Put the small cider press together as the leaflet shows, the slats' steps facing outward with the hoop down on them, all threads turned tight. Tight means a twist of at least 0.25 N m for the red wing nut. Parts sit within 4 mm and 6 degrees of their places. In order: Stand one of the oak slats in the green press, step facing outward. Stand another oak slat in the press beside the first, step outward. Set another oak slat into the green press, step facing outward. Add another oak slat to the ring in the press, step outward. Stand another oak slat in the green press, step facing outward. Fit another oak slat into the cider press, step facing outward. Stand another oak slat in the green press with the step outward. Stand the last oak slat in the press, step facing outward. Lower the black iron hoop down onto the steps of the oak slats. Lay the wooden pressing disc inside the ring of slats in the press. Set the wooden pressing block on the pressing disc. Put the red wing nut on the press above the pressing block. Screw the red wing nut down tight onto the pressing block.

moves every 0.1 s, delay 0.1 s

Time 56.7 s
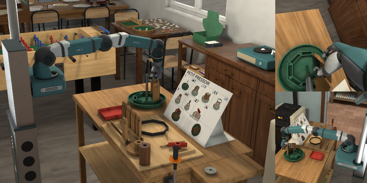C522 R522725864464582456554557562021t516519620i518567605m506543570e450652826

R500464499501500499500t501507488
R499455495501503499500t500501499i500499500
R495454481501513499500t500500502i501495499m500500498
R489462464501524500500t500501498i500499500m500500499
R484476449501533501500t500506495i500497499m500500498
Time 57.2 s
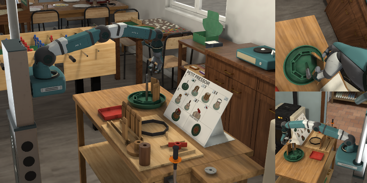C522 R521707861462584460560555558025t516518611i517571607m506543574e447635823

R482491442501538502500t501508494i501496498m500500497
R482499439501540502500t500501499i499503501m500500501
R482501439501541502500i499504501
R482500439501542502500
R483500439501542502500
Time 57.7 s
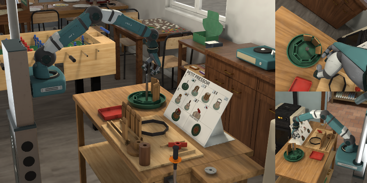C522 R510701830444583500583556503020t516522606i517572607m506543574e437604803

R483501439501542501500
R483501439501543501500
R484500438501544502500
R484500438501544502500
R484501437501544501500
